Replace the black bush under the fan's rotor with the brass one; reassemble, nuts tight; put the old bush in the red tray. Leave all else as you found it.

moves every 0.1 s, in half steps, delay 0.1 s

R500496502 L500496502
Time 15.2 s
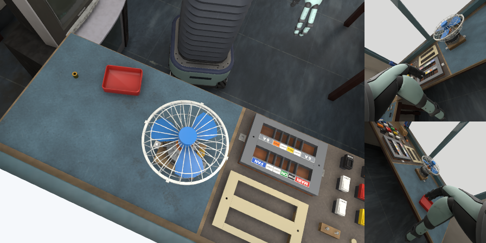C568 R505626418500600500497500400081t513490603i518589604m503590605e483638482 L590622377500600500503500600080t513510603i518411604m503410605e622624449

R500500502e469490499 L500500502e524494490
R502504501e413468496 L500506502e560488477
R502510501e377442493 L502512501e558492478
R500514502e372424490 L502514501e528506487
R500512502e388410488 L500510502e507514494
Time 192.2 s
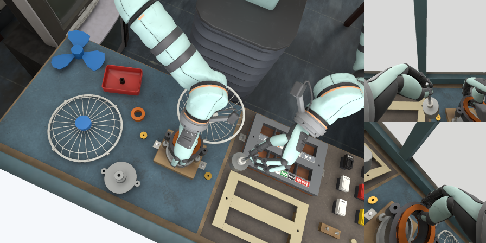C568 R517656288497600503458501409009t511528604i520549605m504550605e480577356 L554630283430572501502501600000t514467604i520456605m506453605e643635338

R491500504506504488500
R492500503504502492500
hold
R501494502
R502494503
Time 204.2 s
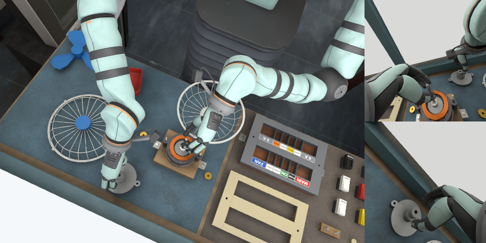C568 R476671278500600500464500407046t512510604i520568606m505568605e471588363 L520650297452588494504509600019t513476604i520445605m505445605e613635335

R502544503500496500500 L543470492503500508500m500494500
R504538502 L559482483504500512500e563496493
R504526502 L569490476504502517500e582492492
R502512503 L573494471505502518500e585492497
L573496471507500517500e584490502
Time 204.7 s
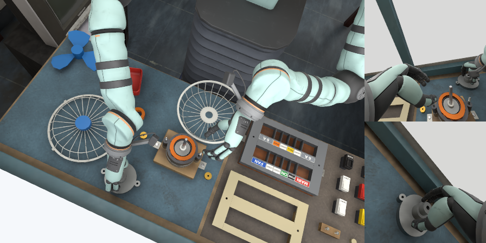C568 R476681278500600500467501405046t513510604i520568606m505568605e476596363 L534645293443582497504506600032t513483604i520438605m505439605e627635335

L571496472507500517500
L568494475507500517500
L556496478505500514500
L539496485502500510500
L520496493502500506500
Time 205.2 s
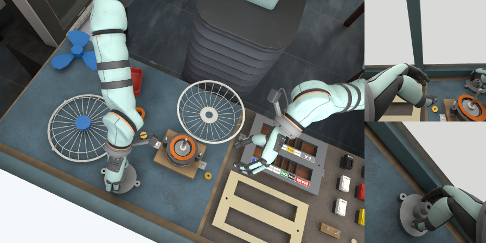C568 R476681278500600500467500405046t513510604i520568606m505568605e476597363 L551644286431573501503501600032t513483604i520438605m505438605e648632337

hold
hold
Rt500504500i500497500m500497500 L500498503
Rt500506500i500495500m500495500
hold
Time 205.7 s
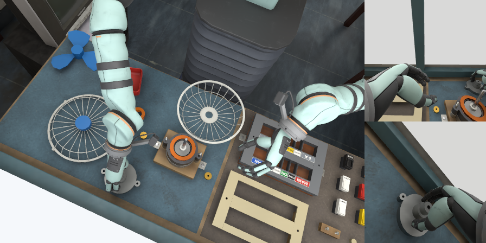C568 R476681278500600500467500405045t513511604i520568606m505568605e476597363 L553644285430572502503500600032t513483604i520438605m505438605e650631337

Rt500505500i500494500m500495500
Rt500504500i500494500m500495500
Rt500504500i500494500m500495500
Rt500504500i500493500m500495500
Rt500499500i500498499m500495500
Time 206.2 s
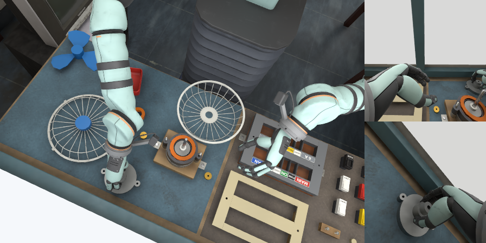C568 R476681278500600500467500405029t513518605i520559606m505559605e476597363 L553644285430572502503500600032t513483604i520438605m505438605e650631337

Rt500505499i500496499m500498499
Rt501516496i499492497m500494497
Rt502526492i498487497m500491496
Rt503527491i498486496m500489496
Rt503527491i498486496m500488496
hold
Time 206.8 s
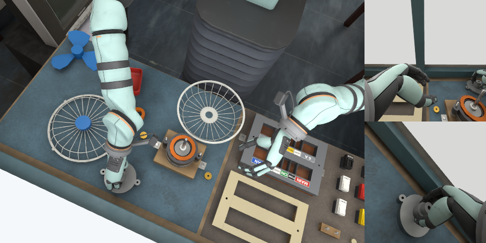C568 R476681278500600500467500405025t512520604i520557605m505558605e476597363 L553644285430572502503500600032t513483604i520438605m505438605e650631337

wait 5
L500498503
hold
L500498503
hold
hold
R502482503
R502464503
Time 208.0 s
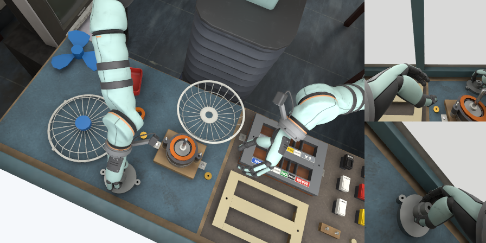C568 R476681278500600500467500405025t512520604i521557605m506558605e476597363 L553644285430572502503500600032t513483604i520438605m505438605e650631338

R500446503
R502432506e474448501
R513414508e471434503
R524404513500502500500e472430505
R534402518e477430506
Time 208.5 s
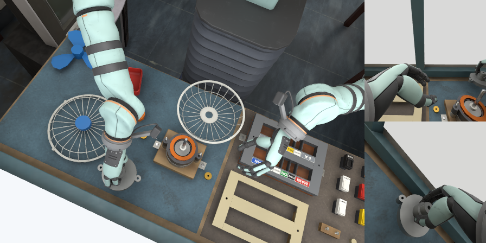C568 R477666279500600500467500406025t512520604i521557605m506558605e469585364 L552644285430572502503500600032t513483604i520438605m505438605e650631338

R541404520500502500500e486432505
R546406524502504499500
R550410526502504499500t504526491m499487495
R562428530502504499500
R578446536
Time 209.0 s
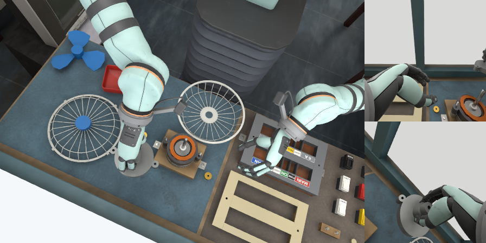C568 R490639284500600499464499407025t513520604i521557605m505558605e464566366 L553644285430572502503500600032t513483604i520438605m505438605e650631338

R588470539501504502500
R593492542
R592502541502502499500e541492471
R581506536502502499500e541492474
R554514525500502500500
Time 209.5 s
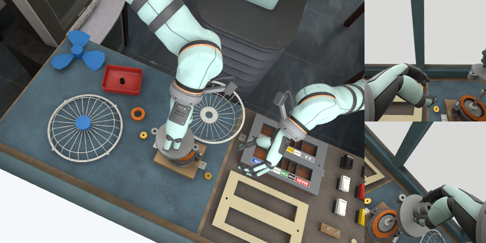C568 R514636295500600500461500408025t513520604i520557605m505558605e471559362 L553644285430572502503500600032t513483604i520438605m505438605e650631337

R525520514
R507516507
R501504504
hold
hold
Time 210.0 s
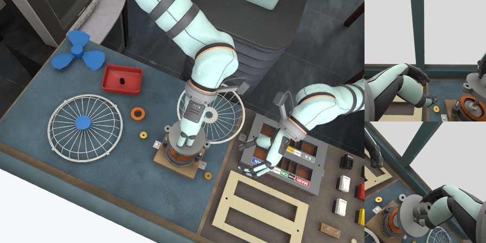C568 R519640297500600500461500408025t513520604i520557605m505558605e475561359 L553644285430572502503500600032t513483604i520438605m505438605e650631337

hold
hold
R498496501
R497496502
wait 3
R501506502500504500500
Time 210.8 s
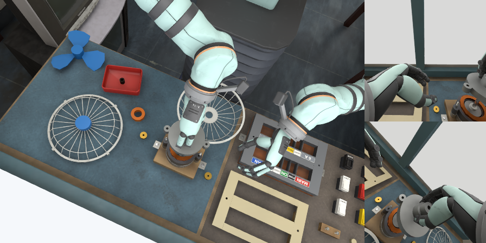C568 R519639297500600500461500408025t513520604i520557605m505558605e475561359 L553644285430572502503500600032t513483604i520438605m505438605e650631338

R501514502499506498500
R500516500499506498500
R500514500500504500500
R500512503
R501508504
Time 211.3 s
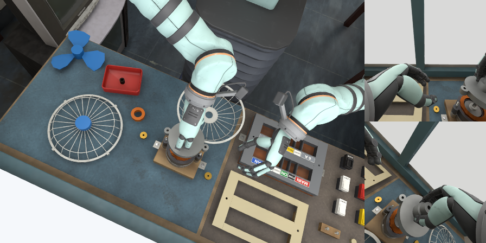C568 R519643296500600500457500410025t513520604i520557605m505558605e476563358 L553644285430572502503500600032t513483604i520438605m505438605e650631338

R500502503
R500498503
hold
hold
R500504503
R500514503
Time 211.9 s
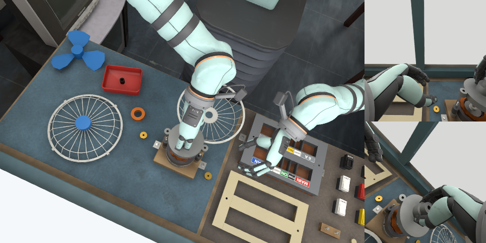C568 R519645297500600500457500410025t513520604i520557605m505558605e477565358 L553644285430572502503500600032t513483604i520438605m505438605e650631338

R500522503
R500524503
R500522503
R500520503
R500510503
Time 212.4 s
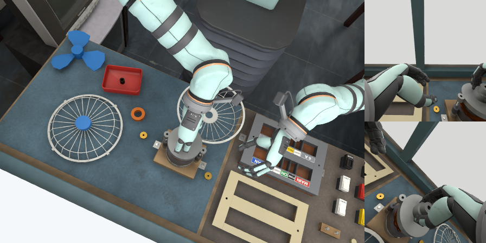C568 R519651297500600500457500410025t513520604i520557605m505558605e477569357 L553644285430572502503500600032t513483604i520438605m505438605e650631338

hold
hold
R500500503
R500504503
R500508503
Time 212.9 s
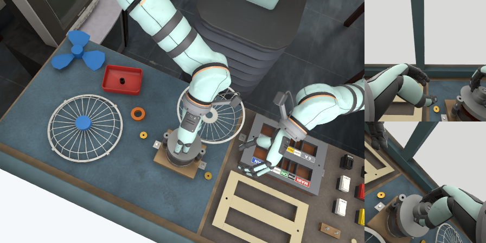C568 R519654297500600500457500410025t513520604i520557605m505558605e478571357 L553644285430572502503500600032t513483604i520438605m505438605e650631338

R500508503
hold
hold
hold
R498508501
R498520501
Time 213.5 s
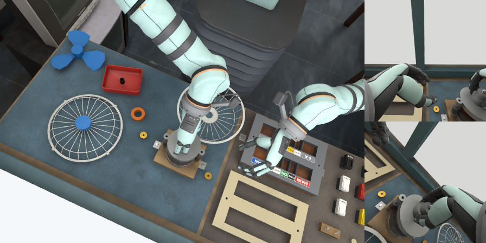C568 R519655297500600500457500410025t513520604i520557605m505558605e478573357 L553644285430572502503500600032t513483604i520438605m505438605e650631338

R500524503e509518496
R501522504e509516496
R500512503e506512498
R500502503
hold
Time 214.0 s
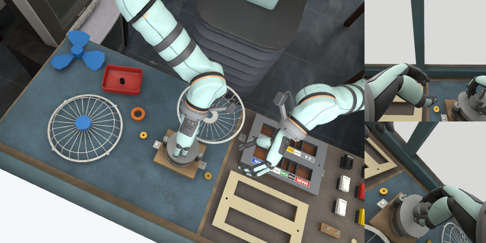C568 R519661297500600500457500410025t513520604i520557605m505557605e479576356 L553644285430572502503500600032t513483604i520438605m505438605e650631338

hold
Rt501520494i498489497m500491497
Rt500507499i499496499m500497499
Rt500499500i500501500m500501500
Rt500499500i500501500m500501500
Rt500499500i500502500m500502500
Rt500498500i500502500m500502500
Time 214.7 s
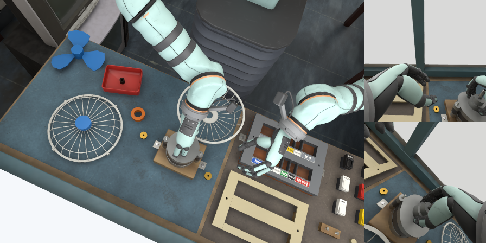C568 R519661297500600500457500410028t513518604i520558606m505559605e479576356 L553644285430572502503500600032t513483604i520438605m505438605e650631338

Rt500495500i500507500m500506500
Rt500492500i500509500m500508500
Rt500494500i500507500m500506500
Rt500497500
hold
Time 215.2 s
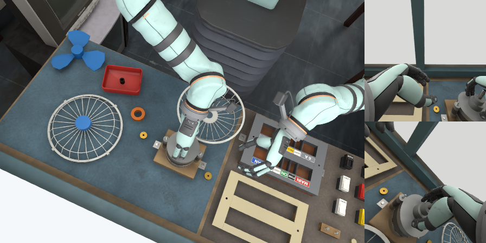C568 R519661297500600500457500410045t513510604i520567606m505567605e479576356 L553644285430572502503500600032t513483604i520438605m505438605e650631338

hold
Rt500501500
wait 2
R500478503 L494502499495512493500
R500456503 L491508497490522485500
R498436501 L489510495487526482500
R498422501t500503500i500497500m501497500 L489508495489528481500
R492420506498498501500t500505500i500495500m501495500 L489508495488530479500
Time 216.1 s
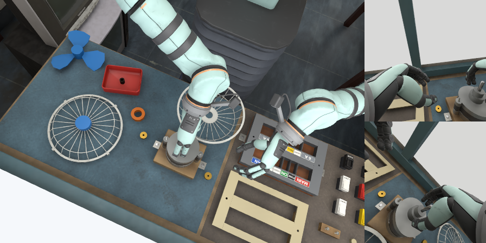C568 R519653297500600500457500410044t513511604i520568606m505567605e478571357 L551646284437578506517506598032t513483604i520438605m505438605e651627333

R482430513500494500500t500505500i500495500e475446520 L491508497486530480500
R458454524500482500500t500503500i499498500m500499500 L491508497487528482500
R436484535500470500500t501511498i499494499m499495499 L489510495489528481500
R430510536502468499500t500502500i500497500m500498500 L486510498488528479500
R435530533502470499500t501511498i500493499m500494499 L486510498486528480500
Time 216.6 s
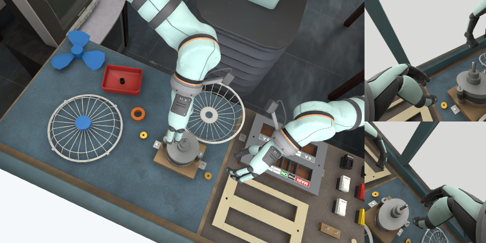C568 R511639301500600499469499405033t513517604i520562605m505563605e466560365 L549650283455589512544511589032t513483604i520438605m505438605e649618324

R446556528500472500500t499496501i500502500m500501501 L488510496487530482500
R454578525500474500500 L491510497489530481500
R460590523500474500500e476556524 L493510497489528481500
R463592521500474500500m500501500e488556514 L492512499489528481500
R468588517500478500500t500499500 L490512500487528482500
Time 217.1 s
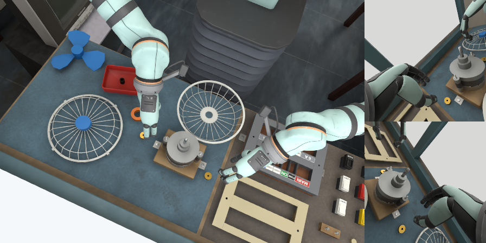C568 R496657308500600500496500400031t513518605i520561605m505561606e454571376 L547654281476596510569510572032t513483604i520438605m505438605e644611318

R474582516500482500500 L490510500486528480500
R486564512 L491510501488528479500
R495542506 L491512501489526481500
R500520503498500501500 L490522500491516487500
L488536501494502492500
